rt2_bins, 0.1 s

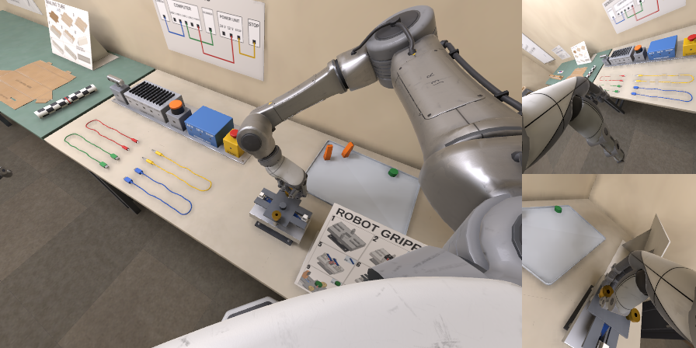R 443 -215 146, 0 0 -100, -70 -72 0, 19, tips 16 32 134, 26 67 135, 7 68 135, -11 47 60. L 473 400 372, 0 0 -100, -100 0 0, 104, tips 9 10 133, 25 -112 135, 6 -113 135, -11 -113 131. Base. Camera 125 -20 734, 56 -18 -81, -30 -95 0

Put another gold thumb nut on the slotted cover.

0 128 128 128 128 128 128 246 129 130 127 128 128 128 128 127 127 128 128 128 128 128 128 128 128 128 0 128 128 128 128 128 128 128 128 128 128 128 128 128 128 128
